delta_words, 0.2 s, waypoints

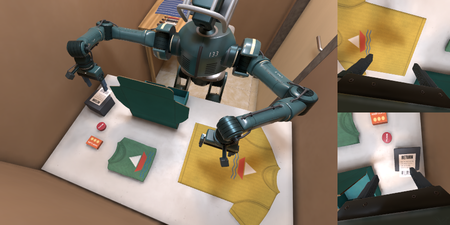R -386 620 510, -4 99 -10, -94 0 34, 85. L 164 660 196, 0 100 0, -94 0 35, 110. Base. Camera 832, -4 87 49, 100 4 0

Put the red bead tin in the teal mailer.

R left 15 down 3 near 39 tipaway 1 L right 0 B500500500
